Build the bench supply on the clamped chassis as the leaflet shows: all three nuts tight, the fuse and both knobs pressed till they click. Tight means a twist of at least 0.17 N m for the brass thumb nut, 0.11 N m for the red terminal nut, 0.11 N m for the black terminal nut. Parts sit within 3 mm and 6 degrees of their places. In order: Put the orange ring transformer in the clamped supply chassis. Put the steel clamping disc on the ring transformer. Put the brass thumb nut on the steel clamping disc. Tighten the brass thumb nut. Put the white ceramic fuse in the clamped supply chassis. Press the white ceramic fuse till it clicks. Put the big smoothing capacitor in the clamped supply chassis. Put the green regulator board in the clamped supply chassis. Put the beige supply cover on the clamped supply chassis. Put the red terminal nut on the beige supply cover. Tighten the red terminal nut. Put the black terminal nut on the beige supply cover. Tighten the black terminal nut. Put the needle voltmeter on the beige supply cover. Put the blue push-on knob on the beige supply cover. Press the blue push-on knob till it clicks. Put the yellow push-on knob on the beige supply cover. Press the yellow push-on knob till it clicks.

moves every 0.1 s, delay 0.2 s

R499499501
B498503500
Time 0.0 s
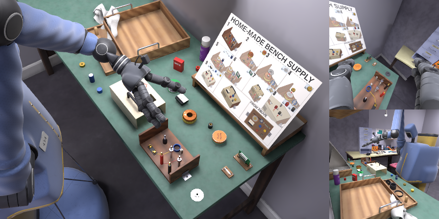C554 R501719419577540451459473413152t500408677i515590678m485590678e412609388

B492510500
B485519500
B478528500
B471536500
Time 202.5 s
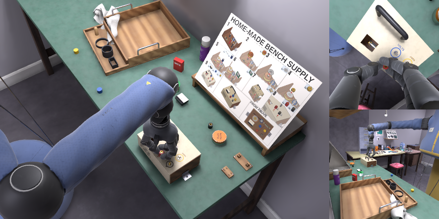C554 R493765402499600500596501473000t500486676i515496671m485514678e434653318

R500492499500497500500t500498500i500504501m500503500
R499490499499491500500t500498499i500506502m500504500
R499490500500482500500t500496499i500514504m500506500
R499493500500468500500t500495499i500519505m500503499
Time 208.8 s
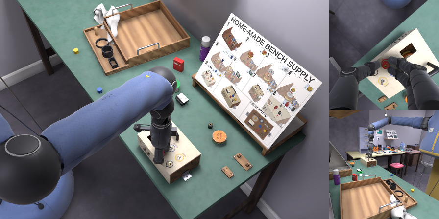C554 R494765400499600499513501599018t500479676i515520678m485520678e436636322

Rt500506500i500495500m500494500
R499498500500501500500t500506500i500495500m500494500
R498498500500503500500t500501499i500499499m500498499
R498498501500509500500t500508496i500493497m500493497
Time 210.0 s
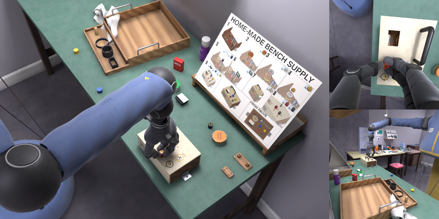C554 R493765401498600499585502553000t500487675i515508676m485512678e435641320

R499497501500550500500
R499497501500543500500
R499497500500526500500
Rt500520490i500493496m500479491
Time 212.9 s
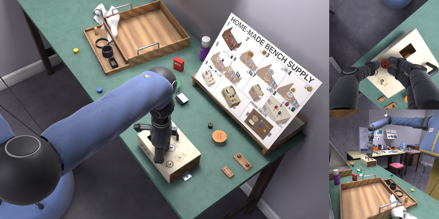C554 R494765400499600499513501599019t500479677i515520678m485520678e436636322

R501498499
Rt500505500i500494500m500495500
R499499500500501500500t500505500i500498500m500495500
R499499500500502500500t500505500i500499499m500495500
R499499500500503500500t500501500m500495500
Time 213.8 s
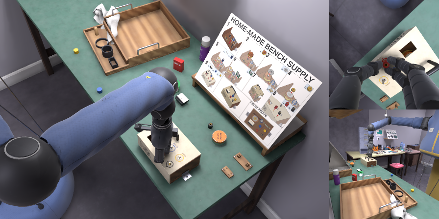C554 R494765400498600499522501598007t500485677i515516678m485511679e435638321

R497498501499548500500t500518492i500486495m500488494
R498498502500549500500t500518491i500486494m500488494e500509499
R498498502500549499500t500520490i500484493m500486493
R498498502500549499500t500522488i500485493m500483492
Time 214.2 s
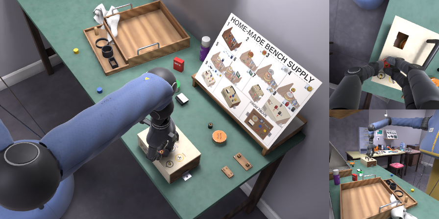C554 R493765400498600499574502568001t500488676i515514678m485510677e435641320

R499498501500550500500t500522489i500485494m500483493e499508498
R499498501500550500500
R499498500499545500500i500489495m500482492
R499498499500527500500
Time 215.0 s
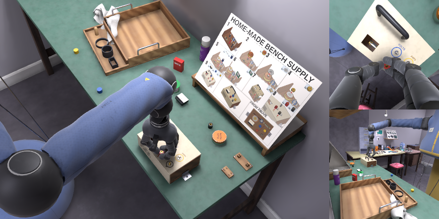C554 R493765402498600499596502471000t500489676i515505675m485513678e434645320

R499496502t500504497i500504500m500494497
R499494501t500492500i500512502m500504499
R499491501t500489501i500514502m500506499e499495499
R499488500500500499500t500488502i500515503
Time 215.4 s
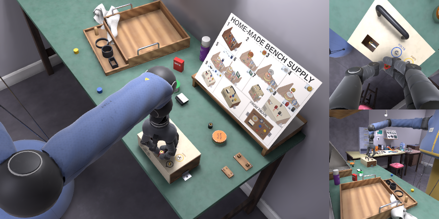C554 R493765402498600499596502471000t500489675i515507676m485515679e435645320

R499490500t500494501i500513502m500503499
Ri500505501m500501500
Ri500499500
Rt500501500m500499500
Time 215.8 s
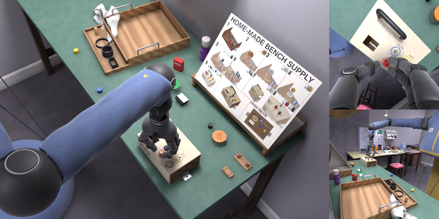C554 R493762402499600499596501471021t500478677i515521678m485520678e434643319

Rm500499500
hold
hold
R501498500i500499500m500499500
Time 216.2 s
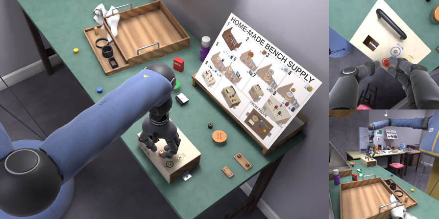C554 R493763402499600499596501471019t500479677i515521678m485520678e434643320

R503498499499499501500
hold
R500497500500497500500
R499496500500491499500
R498496500500484500500
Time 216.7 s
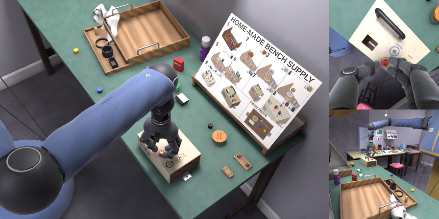C554 R494762401498600499596502472019t500479677i515520678m485520678e435643320

R499497500500473500500
R499498500500464500500e501495502
R499498500500460500500
R499499500501460500500
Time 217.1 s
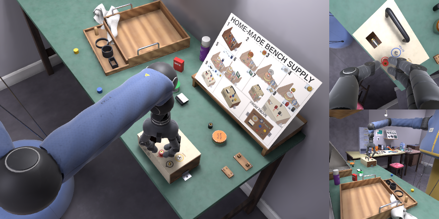C554 R494762401499600499600502503019t500479677i515520678m485520678e435641320

R499503499501460501500e501497502
R499507499500463501500
R500506500500476500500
R499504501
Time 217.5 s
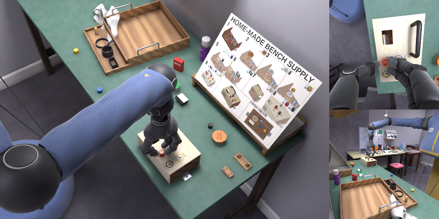C554 R494763401498600499582502557019t500479677i515520678m485520678e435639321

hold
R498499501500500500500
hold
hold
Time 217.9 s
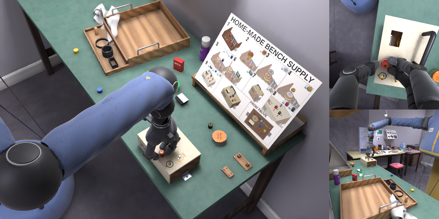C554 R494765400498600499573502569019t500479677i515520678m485520678e435640321

Rt500504500i500496500m500497500
R499499501500500499500t500505500i500495500m500496500
Rt500505500i500495500m500496500
Rt500505500i500495500m500496500
Rt500501500i500495500m500496500
Ri500498500m500496500
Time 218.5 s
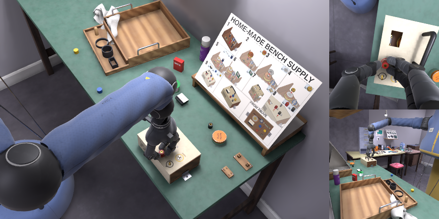C554 R494765400499600499573501569010t500483677i515515678m485516678e435640321

Rt500499499i500500499m500495500
R498498501500502500500t500511496i500493497m500495498
R498498500500505500500t500519492i500486494m500489495
R498498500500507500500t500519492
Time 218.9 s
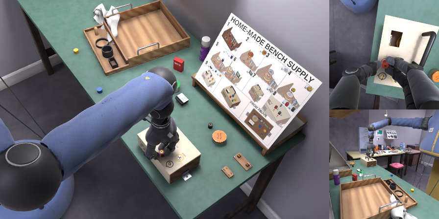C554 R494765401499600499573501568008t500483677i515514678m485512678e435640321

R499498501500510500500t500518492i500486495m500488495
R499498501500513500500t500516493i500487495m500489495
R499498501499515499500m500490495
R499498500499516499500t500517492m500489495
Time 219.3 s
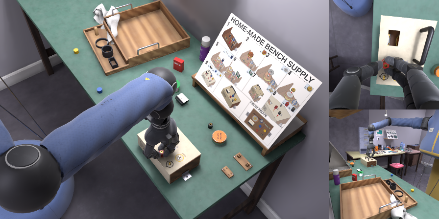C554 R493765400498600500582502557002t500487676i515511678m485511677e435641320

R499498501500517500500t500519491i500485494m500487494e500500500
R499498500500517500500t500522489i500484493m500485493
R499497500500516500500t500523488i500483492m500484492
R499498500500515500500i500484492
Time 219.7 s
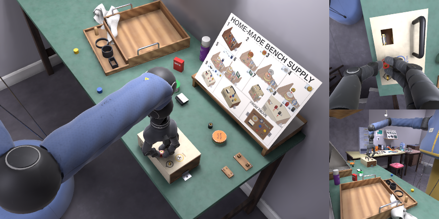C554 R493765401499600499593501536001t500487676i515510677m485511677e435641320

R500498500500513500500
R500497500499510499500
R500497500499506499500
R500497500500503500500
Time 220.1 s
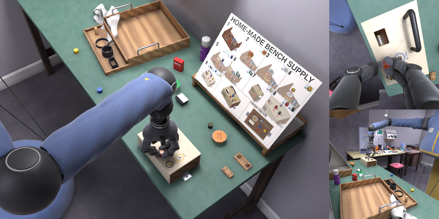C554 R493765401499600499598501519000t500487676i515508676m485511677e435643320

hold
R500497499
Rt500525487i500484492m500482492
Rt500526485i500483491m500480491
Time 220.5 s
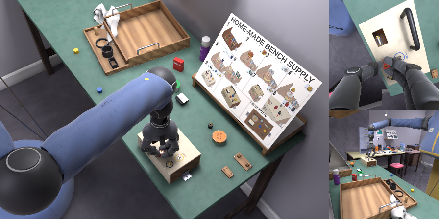C554 R493765401499600499599502516000t500488676i515507676m485512677e435643320

R500497499500502500500t500527485
R500497499500505499500i500483491
R500497499500508499500
R500497499499512500500
R500497500499517500500
R500497500500519500500
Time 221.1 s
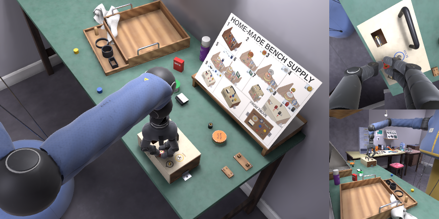C554 R493765401499600499600501508000t500488675i515506676m485512677e435644320

R499497499500519499500e499502499
R499497499500517499500
R500497499500514500500
R500498499501508500500
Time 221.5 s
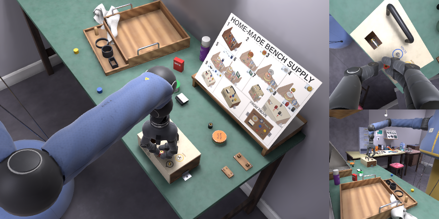C554 R493765401499600498599501483000t500488675i515502674m485513678e435644320

Rt500525486i500496499m500487494
Rt500525486i500495499m500493497
hold
hold
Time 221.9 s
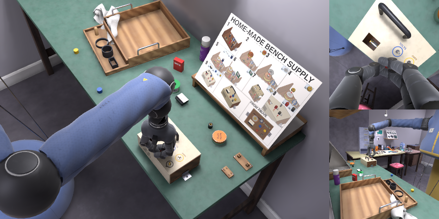C554 R492765401499600499596501473000t500492674i515493670m485496671e434645319

R501497500t500517491i500503501m500502501
R500498501t500500498i500517505m500515505
R500496501t500488502i500522507m500523507
R501494501t500487502i500523508m500523507
R500492501i500523508
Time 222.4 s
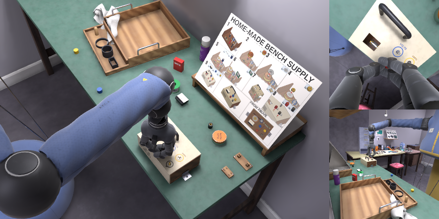C554 R492765401499600499596501473000t500492674i515494670m485497671e434645319

R501493501t500495501i500523508m500519506
R501495500i500523507m500518506
R499498500m500513504
Ri500501500m500501500
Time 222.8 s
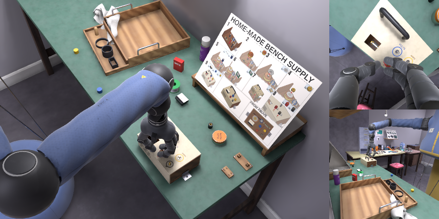C554 R492762402499600499596501473016t500479676i515518678m485518677e434644319

Ri500496499m500496499
Ri500495499
hold
R499497501t500496500i500502500m500502500
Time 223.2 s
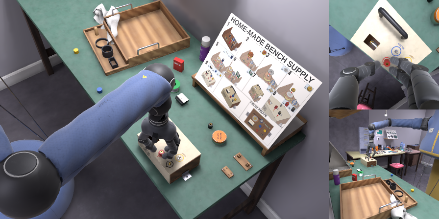C554 R492762401499600499596501473021t500479677i515523679m485522679e434644319

R499490501499498499500e500494500
R500481502499494497500e498482499
R503477505500489495500e497476499
R506479507499484493500e498483500
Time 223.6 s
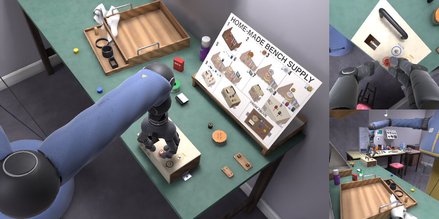C554 R492761401499600499597500474024t500476677i515523679m485523678e434643319

R511482512498478491500e500488502
R516486515497473489500e502493504
R519489519495468486500e503495505
R521492520493464485500e503503503
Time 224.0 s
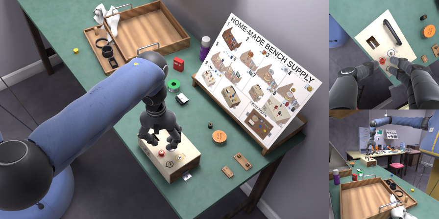C554 R497752405511599499599489502027t500475677i515524679m485524679e433633320

R521495521491461485500
R521497520489460486500
R522499521487458487500e506501508
R523500521485457489500e507498510
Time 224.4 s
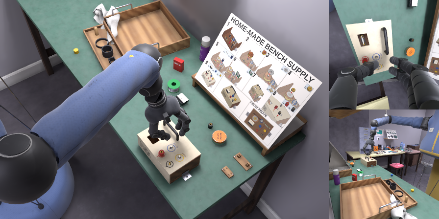C554 R507750413531595500580474554027t500475677i515524679m485524679e436634322

R524500522483456492500e511497516
R525500522481455495500e513495520
R525500522481456499500e515492525
R524500521481457502500e517490531
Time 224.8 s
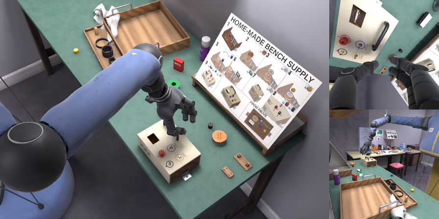C554 R516750421542591502535481592027t500475677i515524679m485524679e439632327

R524500521483458506500e519489537
R525502521484458509500e520489542
R525503521486460511500e522492549
R524506520487461512500e523495556
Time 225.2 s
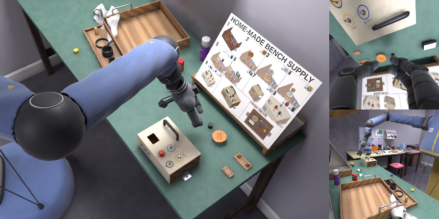C554 R528752430534594504466509594027t500475677i515524679m485524679e448625345

R524511520490462513500e523500562
R523517519492464514500
R518525515494469513500e520525559
R512532510496475510500e517540546
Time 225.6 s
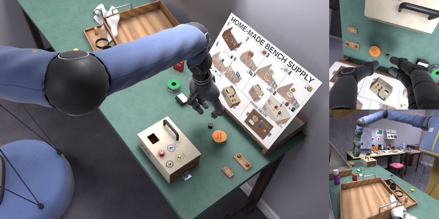C554 R539756438514599502419510558027t500475677i515524679m485524679e458624370

R504537504498485506500e511540528
R500536501499494502500e507534518
R498527500e504528509
R498517501e502521503
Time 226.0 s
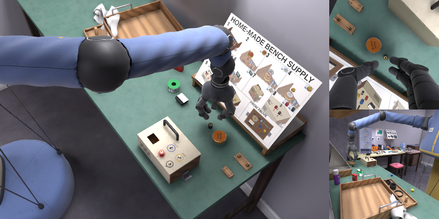C554 R543770442499600500405499530027t500475677i515524679m485524679e463638383

R498507501e501513501
hold
R500497501
hold
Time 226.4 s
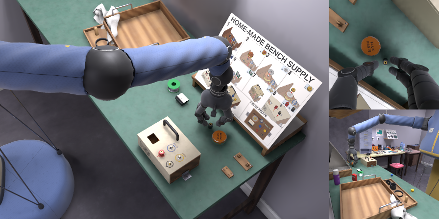C554 R543778442500600500405500530027t500475677i515524679m485524679e463643383

hold
hold
R498508501
R498517503500499500500
